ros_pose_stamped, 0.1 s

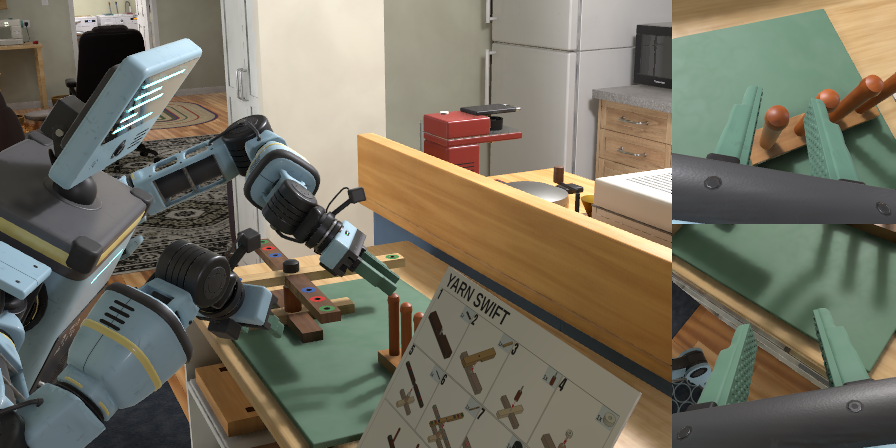R 459 -201 176, 26 72 -65, 94 -35 0, 44. L 644 19 162, 78 -6 -62, -9 -100 -1, 33. Base. Camera 664 -1414 682, -7 96 -28, 100 6 -3
right_pose: {position: {x: 0.4593, y: -0.2010, z: 0.1762}, orientation: {x: -0.745, y: -0.517, z: -0.345, w: 0.242}}
right_gripper: {position: 0.0438}
left_pose: {position: {x: 0.6439, y: 0.0188, z: 0.1619}, orientation: {x: 0.899, y: -0.042, z: 0.435, w: 0.013}}
left_gripper: {position: 0.0331}
base: {forward: 0.0000, left: 0.0000, turn_left: 0.000}

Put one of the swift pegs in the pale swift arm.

right_pose: {position: {x: 0.4597, y: -0.2008, z: 0.1760}, orientation: {x: -0.745, y: -0.517, z: -0.345, w: 0.242}}
left_pose: {position: {x: 0.6507, y: 0.0188, z: 0.1407}, orientation: {x: 0.899, y: -0.042, z: 0.435, w: 0.012}}
base: {forward: 0.0000, left: -0.0001, turn_left: 0.000}
